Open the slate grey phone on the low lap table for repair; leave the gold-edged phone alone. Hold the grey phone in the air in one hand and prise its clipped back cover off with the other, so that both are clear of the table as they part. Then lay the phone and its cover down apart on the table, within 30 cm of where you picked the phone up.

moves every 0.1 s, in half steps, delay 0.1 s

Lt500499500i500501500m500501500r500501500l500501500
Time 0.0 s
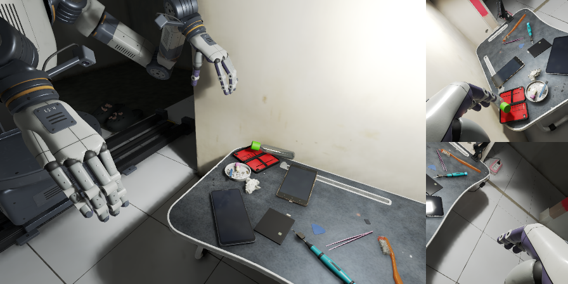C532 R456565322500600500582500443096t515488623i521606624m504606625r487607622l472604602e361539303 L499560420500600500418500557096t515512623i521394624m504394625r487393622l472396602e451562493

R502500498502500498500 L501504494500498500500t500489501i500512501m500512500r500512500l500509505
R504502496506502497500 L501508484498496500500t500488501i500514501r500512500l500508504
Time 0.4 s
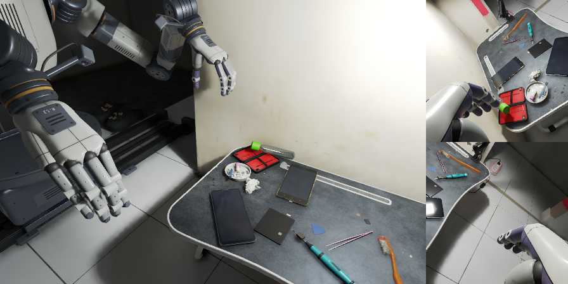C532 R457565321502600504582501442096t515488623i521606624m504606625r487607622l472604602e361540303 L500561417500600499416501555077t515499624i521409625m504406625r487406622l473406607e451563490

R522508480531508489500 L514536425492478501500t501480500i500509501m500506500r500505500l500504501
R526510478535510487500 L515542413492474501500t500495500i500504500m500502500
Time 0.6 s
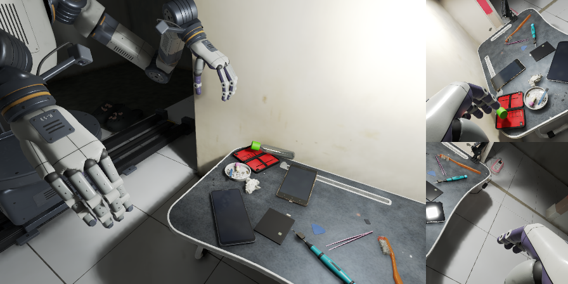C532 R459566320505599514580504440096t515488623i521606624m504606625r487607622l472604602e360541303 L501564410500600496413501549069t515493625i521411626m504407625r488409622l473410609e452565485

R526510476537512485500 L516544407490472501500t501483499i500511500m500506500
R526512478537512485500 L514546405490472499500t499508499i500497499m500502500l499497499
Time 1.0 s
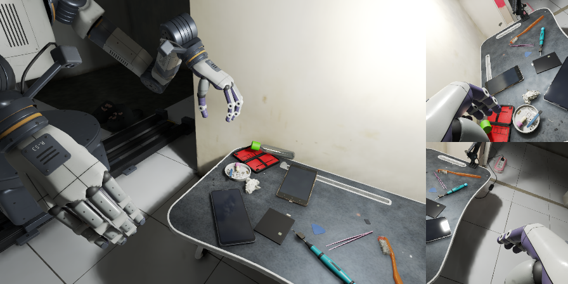C532 R464568317516592537576512437096t515488623i521606624m504606625r487607622l472604602e358545304 L504573392500600490405503531063t515490624i521414625m504412625r488411622l473412610e450570469

R526514478535510485500 L516546407490474499500
R526512478535512485500 L516546407490474499500
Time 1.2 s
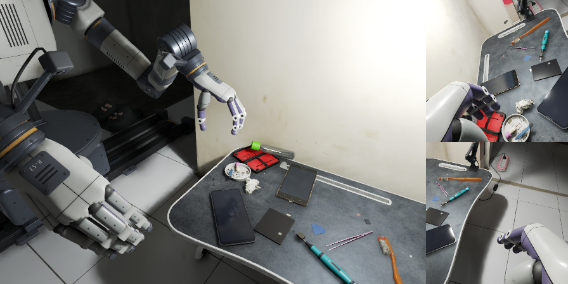C532 R468569314523584549575517436096t515488623i521606624m504606625r487607622l472604602e357547304 L506579381501599486402504521068t515494624i521412626m504412625r488411622l473412609e449571461

R526514478537512487500 L516546405490472499500
R526514478537512487500e504528518 L514544405490472499500e494486425
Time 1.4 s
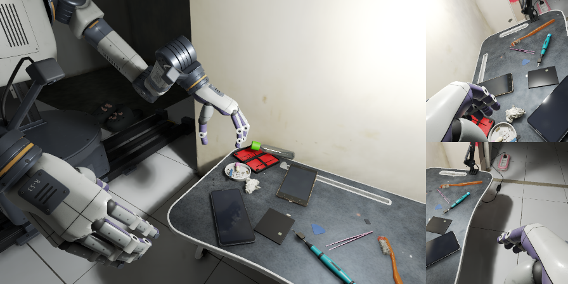C532 R470570313527578556573521435096t515488623i521606624m504606625r487607622l472604602e357549306 L507582374502599484401504514068t515494624i521412626m504412625r488411622l473412609e447571452

R526514478537510485500 L512546407490472501500e511470439
R526514480535510485500 L515544413490474501500e515464441
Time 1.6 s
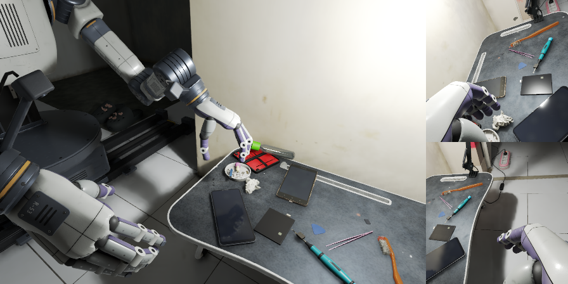C532 R473571311534566567572527436096t515488623i521606624m504606625r487607622l472604602e358551308 L509587362504598481400504502068t515494624i521412626m504412625r488411622l473412609e448568446

R524514480535510487500 L515542419490476499500e502470434
R523514484533510487500 L512536429492478499500
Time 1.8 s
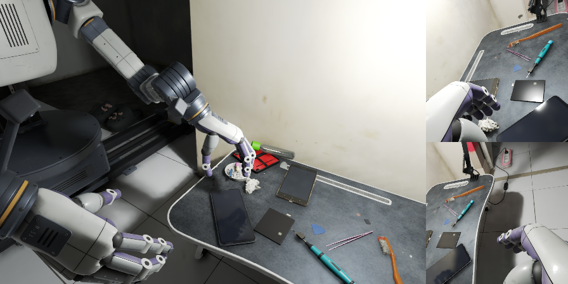C532 R475572310538559571572530437096t515488623i521606624m504606625r487607622l472604602e359553309 L510590356505598479400504496068t515494624i521412626m504412625r488411622l473412609e448565439

R519512486527510488500 L509530443494482499500
R513508491519506492500 L505520460496488500500
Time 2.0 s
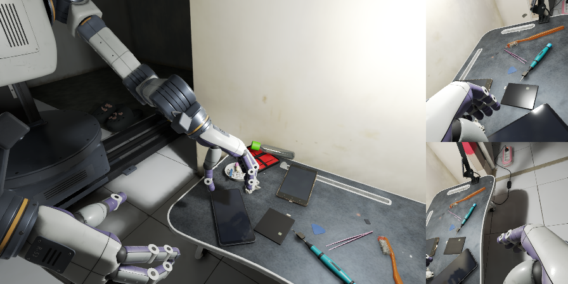C532 R477573308542550575571533438096t515488623i521606624m504606625r487607622l472604602e360555311 L511593350506597477401504489068t515494624i521412626m504412625r488411622l473412609e447563433

R506504495510504497500 L504512478496494500500
hold
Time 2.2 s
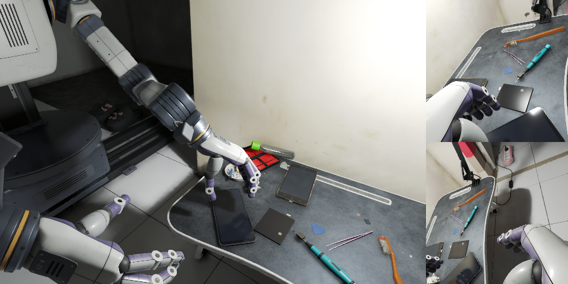C532 R478573308544546577571535439096t515488623i521606624m504606625r487607622l472604602e361555312 L511595347507597476401504487068t515494624i521412626m504412625r488411622l473412609e446562430

hold
hold
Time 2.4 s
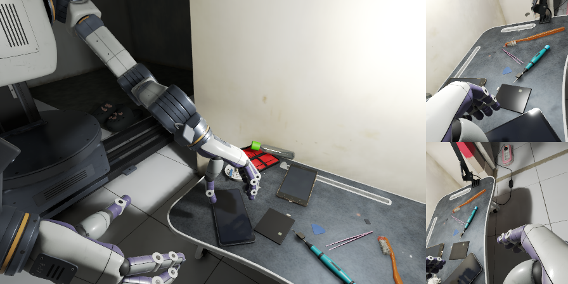C532 R478573308544546577570535438096t515488623i521606624m504606625r487607622l472604602e361555312 L511595347507597476401504487068t515494624i521412626m504412625r488411622l473412609e446562430

L500512500
L500524500
L500540500
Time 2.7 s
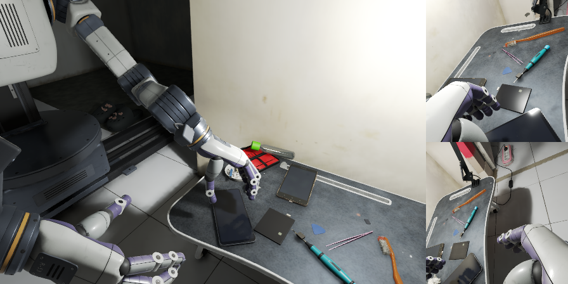C532 R478573308544546577570535438096t515488623i521606624m504606625r487607622l472604602e361555312 L511596347507597475401504487068t515494624i521412626m504412625r488411622l473412609e446562430

L500548500
L500546500
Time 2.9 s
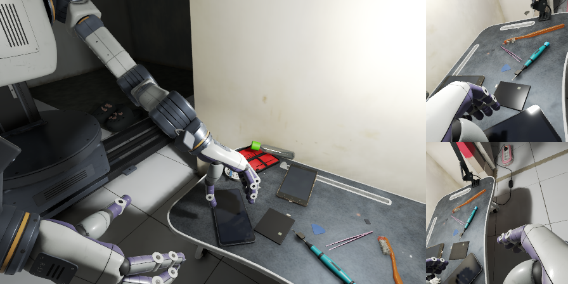C532 R478573308544546577570535438096t515488623i521606624m504606625r487607622l472604602e361555312 L511600347507597476401504487068t515494624i521412626m504412625r488411622l473412609e445563430

L500534500
L500520500
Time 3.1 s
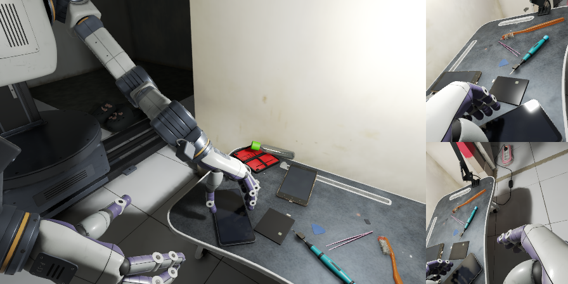C532 R478573308544546577570535438096t515488623i521606624m504606625r487607622l472604602e361555312 L511605347507597476401504487068t515494624i521412626m504412625r488411622l473412609e444564430

L500512498
hold
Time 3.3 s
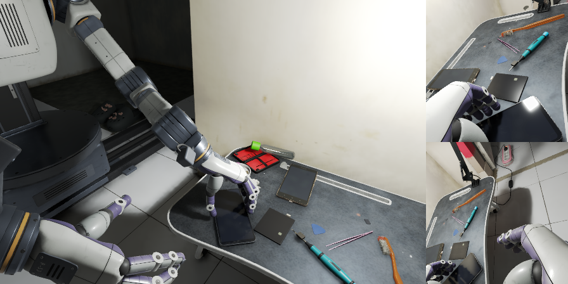C532 R478573308544546577570535438096t515488623i521606624m504606625r487607622l472604602e361555312 L511606347507597476401504487068t515494624i521412626m504412625r488411622l473412609e444564430

hold
hold
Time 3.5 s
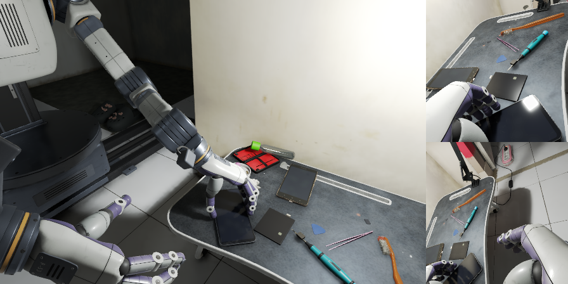C532 R478573308544546577570535438096t515488623i521606624m504606625r487607622l472604602e361555312 L511607347507597476401504487068t515494624i521412626m504412625r488411622l473412609e444564429

Lt500486500i500511500m500512500r500512500l499509500
hold
Lt500487500i500511500m500512500r500512500l500508499
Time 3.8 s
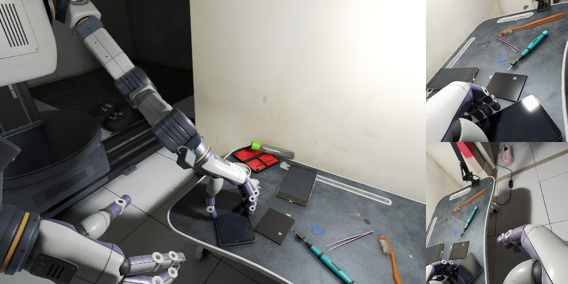C532 R478573308544546577570535438096t515488623i521606624m504606625r487607622l472604602e361555312 L512606347507597476401504487056t515489624i521420626m504416626r487418622l473420610e444564429

L498504502t500499500i500504500m500501499r500500499
Lt500493500i500500499m500502499r500501500
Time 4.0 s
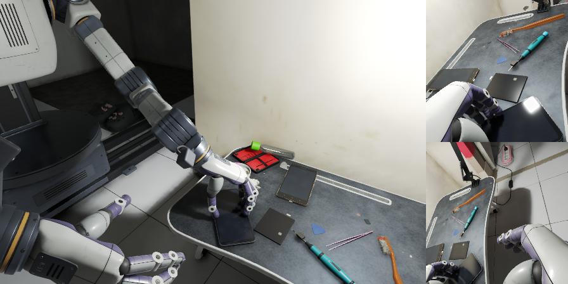C532 R478573308544546577570535438096t515488623i521606624m504606625r487607622l472604602e361555312 L512606347507597476401504487055t515490625i521424626m504417626r487418622l473422609e444564430

Lt500487499i500501499m500503499r500502500
Lt501484498i500503499m500505499r500502500
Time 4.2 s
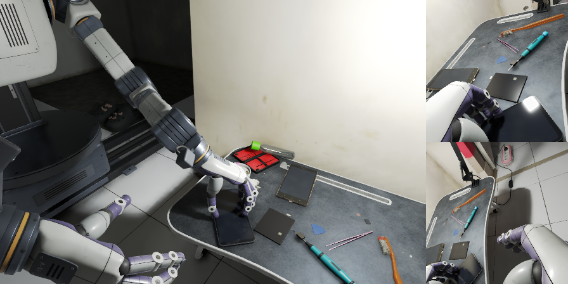C532 R478573308544546577570535438096t515488623i521606624m504606625r487607622l472604602e361555312 L511606347507597476401504487054t515489625i521424625m504416626r488417622l473422609e444564430

hold
Lr500502500
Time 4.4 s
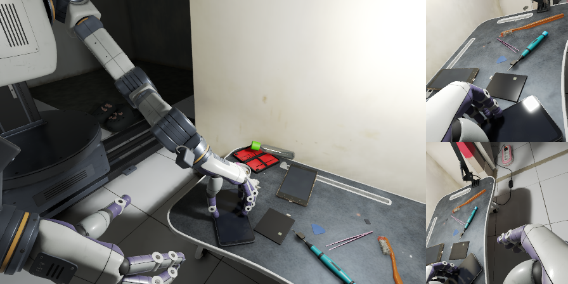C532 R478573308544546577570535438096t515488623i521606624m504606625r487607622l472604602e361555312 L511606347507597476401504487052t516488625i521426625m504415626r487417622l473422609e444564430

Lr500502500
hold
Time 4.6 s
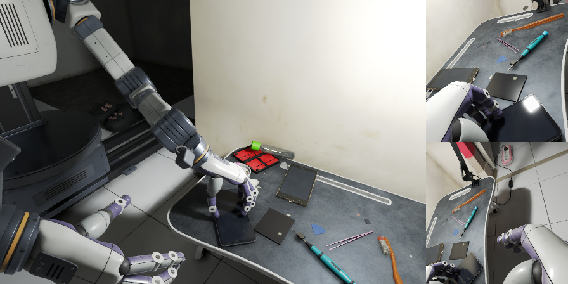C532 R478573308544546577570535438096t515488623i521606624m504606625r487607622l472604602e361555312 L511606347507597476401504487052t516487624i521427624m504414626r487416622l473422609e444564430

hold
R502500500502500498500t500511501i500489501m500488500r500488500l500491504 L502500500t500484498i500502500m500508499
R504500502504500498500 L502494500
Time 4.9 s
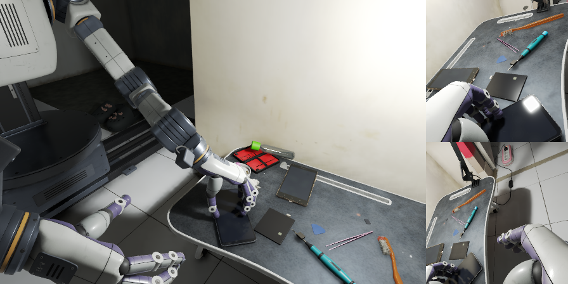C532 R478573308545546577571535438096t515491624i521602625m504603625r488603622l472602604e361555312 L511606347507597476401504487051t516487624i521428624m504414626r487416622l473422609e444564430

R503502506508502497500t500513501i500487500m500488500r500489500l500494503 L502484502496500502500
R505502510510504497500t500502500i500499500m500499500r500495500l500496502 L502470502492500505500
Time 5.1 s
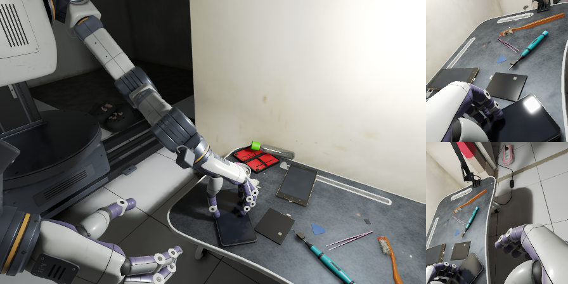C532 R479573308545544578571536439079t515500624i521593625m504594625r488595622l472596606e361556312 L511605347507597475401503487050t516486625i521429624m504414626r487415622l473422609e444564430

R507504515517506493500t500509501i500496501m500498500r500494500l501495503 L502458504481500508500r500502500
R509502517519506492500t500501500i500499500r500496500 L500452504475500514500
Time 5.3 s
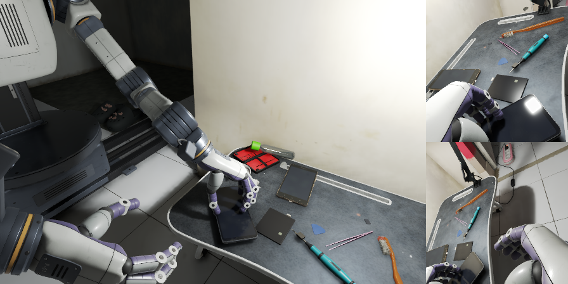C532 R479573310547539579570537439076t515502625i521593626m504594625r488591622l472594608e361557313 L511602347504595471401500487050t516486625i521429624m503413626r487415622l473422609e444565431

R510504519523506492500t500508500i500494500m500497500 L499452508467502515500
R510502521523506492500t500512500i500493500m500496500 L497454508464502517500e512512545
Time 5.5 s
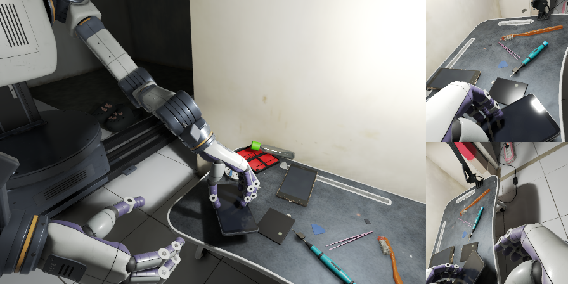C532 R480573311550532581570540441071t515505625i521589626m504592625r488589622l473590609e361559315 L511597347499592461401494487050t517485625i521429624m503413626r487415622l473422609e445566434

R512506523525506492500t500500499i500499500 L495460514462502519500e517510556
R510506523523506492500t500502500i500498500m500497500 L493462511462502519500e521506558
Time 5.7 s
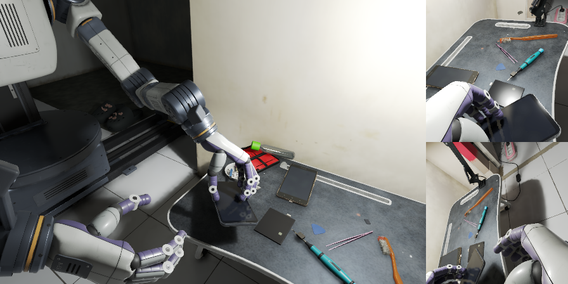C532 R482573314552524582570543443061t515512625i521586626m504589625r488589622l473589609e361561317 L510593348494586450402486489050t517485625i521429624m503413626r487415622l473422609e446567440

R510504521523508490500t500494500i500503500m500499500 L493466511462502519500e515506555
R510504521523508490500t500496500 L493470511462504519500e508510549
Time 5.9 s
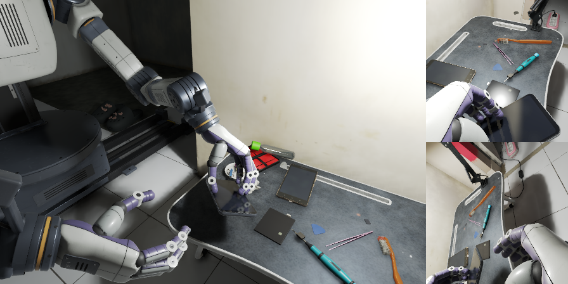C532 R483573316555516582570545444063t515509625i521586626m504588625r488589622l473589609e361563319 L509589349488579440402479492050t517485625i521429624m503413626r487415622l473422609e448568445

R512504521525506490500 L495474512462504519500
R512504521525506492500 L495480510462502519500
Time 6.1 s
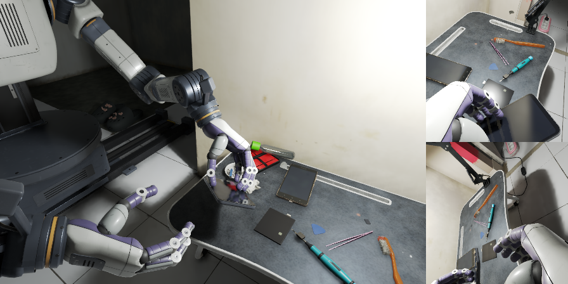C532 R484573318557508582570547446068t515506625i521588626m504588625r488589622l473589609e362566321 L508586349483570430404472496049t517485625i521429624m503413626r487415622l473422609e448569449

R512506525523506492500 L495484510462502519500
R512504525521506492500 L493486509462502519500
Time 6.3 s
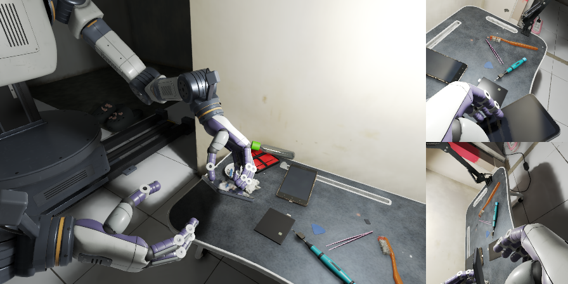C532 R485574321559498581571549449068t515505625i521588626m504588625r488589622l473589609e362568324 L508584350477556421406465502049t517485625i521429624m503413626r487414622l473422609e446571452

R516502529519506492500 L495484510462502519500
R517502532517506493500 L495486508462502519500
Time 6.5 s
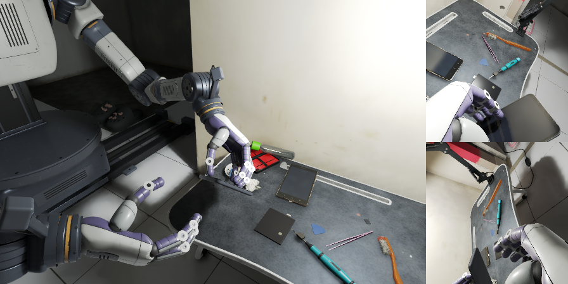C532 R487574322560493580571550451068t515505625i521588626m504588625r488589622l473589609e363570327 L507582350474548416408461506049t517485625i521429624m503413626r487414622l473422609e445573454

R519502536514504495500 L495488508462502519500
R521502538510502497500 L493488507462502519500
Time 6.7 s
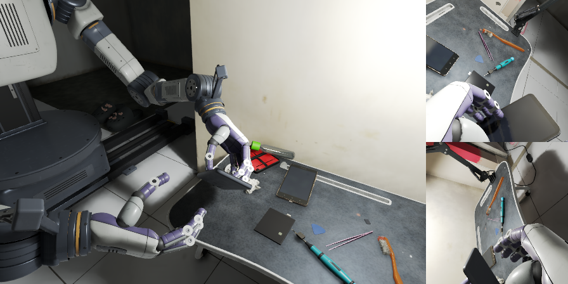C532 R488573326561488578571551452068t515505625i521589626m504588625r488589622l473589609e364571329 L506581351471535411411456512049t517485625i521429624m503413626r487414622l473422609e443575455

R523502542508502497500 L493488507462502519500
R525500542 L493486507462502519500
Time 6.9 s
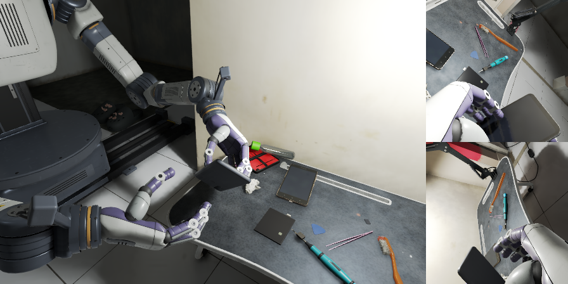C532 R491574330561485577571552453068t515505625i521589626m504588625r488589622l473589609e365572332 L506579352469522408414452518049t517485625i521429624m503413626r487414622l473422609e441577456

R523500542504502498500 L494486505462502519500
R523500538504502498500 L494488505464502519500
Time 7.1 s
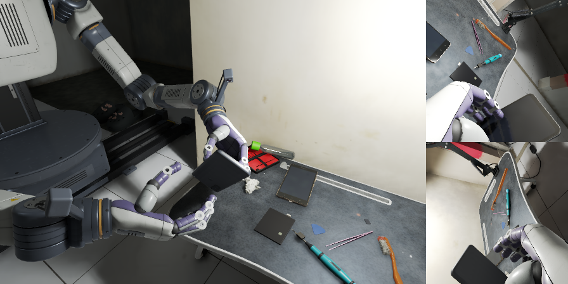C532 R493574333562484577571552453068t515505625i521589626m504588625r488589622l473589609e366572334 L505577352467508406417450525049t517485625i521429624m503413626r487414622l473422609e438579457

R519502536506502499500 L494488503464502517500e480514498
R516502527 L494490503469502515500e486510503
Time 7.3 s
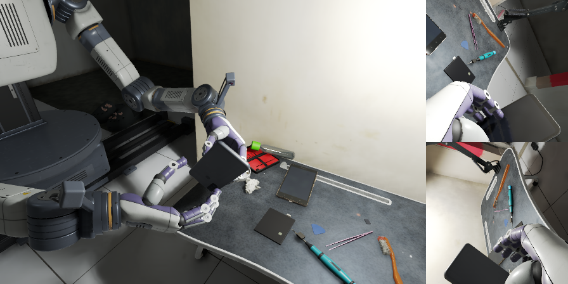C532 R495574337562482576572553454068t515505625i521589626m504588625r488589622l473589609e368573336 L504575353466495406420448531049t517485625i521429624m503413626r487414622l473422609e436580456

R510500519 L496492504475500512500e493506507
R507500511 L498494504483500509500e497502508
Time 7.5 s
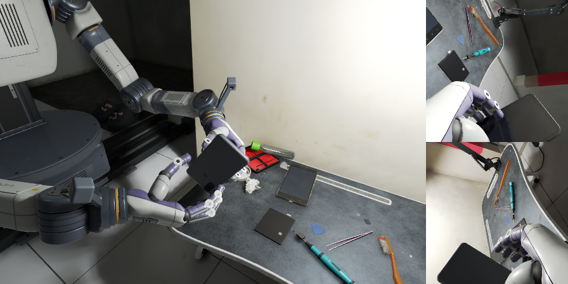C532 R496574339562481576571553454068t515505625i521589626m504588625r488589622l473589609e368573337 L504574353467483407423448537049t517485625i521429624m503413626r487414622l473422609e436581457

R504500504502500500500
R500500502
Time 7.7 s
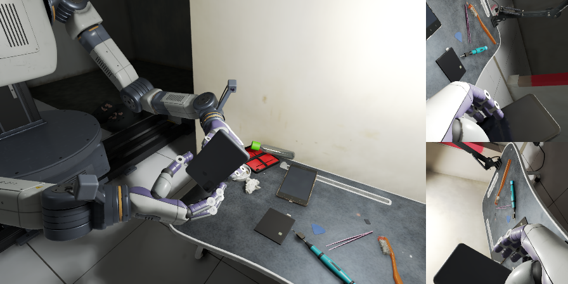C532 R497574340562481576571553455068t515505625i521589626m504588625r488589622l473589609e369573337 L504574353467481408424448538049t517485625i521429624m503413626r487414622l473422609e435581457

hold
hold
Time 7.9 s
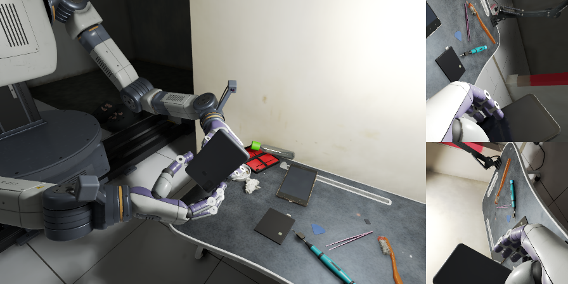C532 R496574340562481576571553455068t515505625i521589626m504588625r488589622l473589609e369573337 L504574353467481408424448538049t517485625i521429624m503413626r487414622l473422609e435581457

hold
R505502506
R511502515
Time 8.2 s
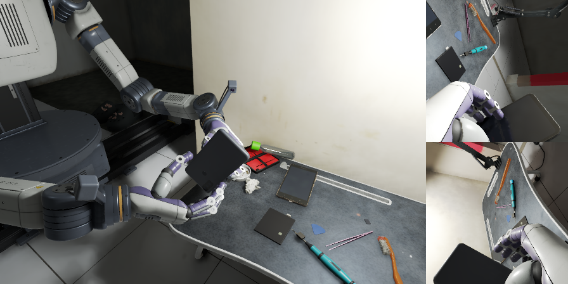C532 R497574340562481576571553455068t515505625i521589626m504588625r488589622l473589609e369573337 L504574353467481408424448538049t517485625i521429624m503413626r487414622l473422609e435581458

R516502523500502502500
R516502525
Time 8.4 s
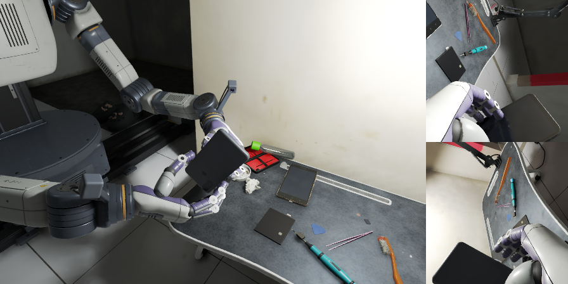C532 R498574342563481576571554455068t515505625i521589626m504588625r488589622l473589609e370573338 L504574353467481408424448538049t517485625i521429624m503413626r487414622l473422609e435581458

R512500521
R507500513
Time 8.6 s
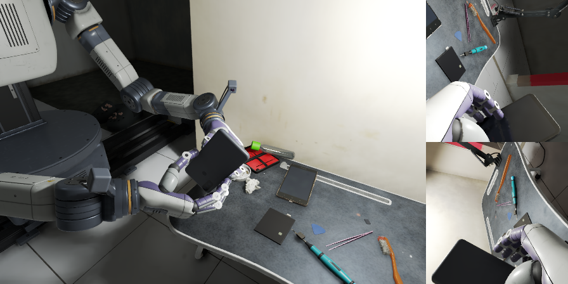C532 R500574345563481575571554454068t515505625i521589626m504588625r488589622l473589609e371572339 L504574353467481408424448538049t517485625i521429624m503413626r487414622l473422609e435581458

R504500504
hold
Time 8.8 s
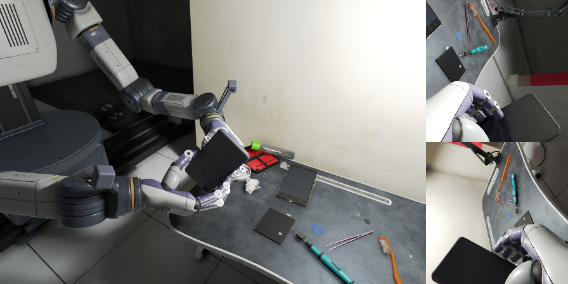C532 R500574345563482575570554454068t515505625i521589626m504588625r488589622l473589609e371572339 L504574353467481408424448538049t517485625i521429624m503413626r487414622l473422609e435581458

hold
hold
Rt500511500i500491500m500488500r500488500l499490500
